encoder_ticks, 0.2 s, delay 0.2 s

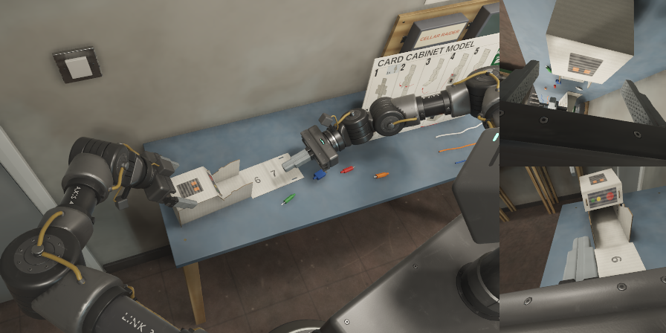R joints 68 52 -103 104 -3 21 -122, 499 -123 117, 15 94 -31, 99 -15 0, 0. L joints 87 31 -102 77 -50 30 45, 594 133 127, -9 -62 -78, 99 -15 0, 110. Torso joints 808. Camera 111 332 979, 42 -36 -83, -58 -82 6
2821,2637,870,3235,2016,2290,663,0,3042,2399,891,2922,1475,2395,2563,110,808

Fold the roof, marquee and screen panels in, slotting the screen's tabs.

2821,2636,870,3234,2015,2291,663,0,3037,2395,891,2922,1479,2388,2564,110,808
